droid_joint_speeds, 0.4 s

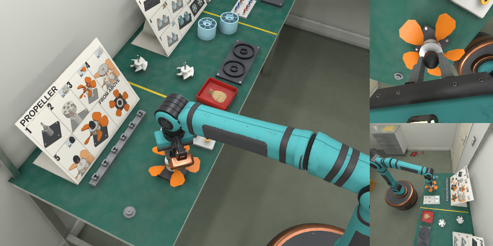R joints 0 5 99 0 76 -135, 699 0 914, 0 0 -100, -71 -71 0, 31. Camera 395 512 1920, 27 -52 -81, -87 -49 2

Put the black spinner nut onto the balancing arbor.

[0.00, 0.00, 0.01, 0.00, -0.01, 0.00, 1.00]
